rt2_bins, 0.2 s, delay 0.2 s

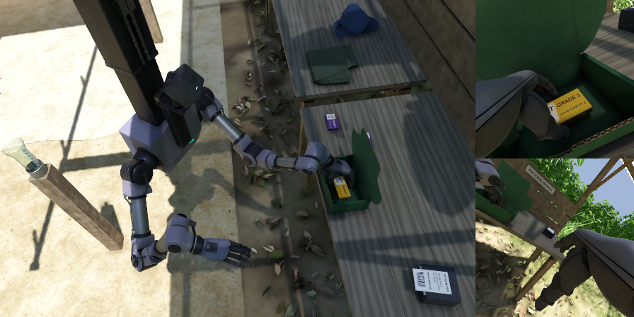R 521 -284 175, 39 18 -91, 82 38 42, 96, tips 15 -12 123, 26 105 124, 5 106 125, -16 106 122, -40 102 103. L 728 250 37, 19 -18 -97, -79 -61 -4, 65, tips 15 -6 124, 24 -86 125, 5 -87 125, -14 -86 121, -36 -86 110. Base. Camera 866 -570 1346, -38 45 -81, 85 52 -11

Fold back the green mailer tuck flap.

0 147 142 136 126 122 131 5 128 131 129 128 126 128 128 126 128 128 126 128 128 127 129 128 127 155 129 127 126 82 128 128 128 128 128 128 128 128 128 128 128 128 128 128 128 128 128 128
